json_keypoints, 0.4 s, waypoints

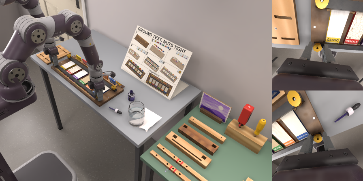R 441 -188 876, 0 0 -100, -29 -96 0, 37. L 443 259 877, 0 0 -100, -11 -99 0, 37. Base. Camera -141 -1007 1828, 54 50 -68, 69 -72 2
{"right": {"points": [440.9, -187.4, 996.3, 449.6, -160.4, 876.3, 433.1, -214.7, 876.4]}, "left": {"points": [443.5, 259.6, 996.7, 440.2, 231.1, 876.8, 446.4, 287.8, 876.7]}, "base": [0.0, 0.0, 0.000]}

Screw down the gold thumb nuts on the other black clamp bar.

{"right": {"points": [439.8, -187.9, 996.5, 444.8, -178.9, 876.5, 435.8, -196.8, 876.5]}, "left": {"points": [443.8, 259.9, 996.3, 440.6, 250.1, 876.3, 446.1, 269.4, 876.3]}}
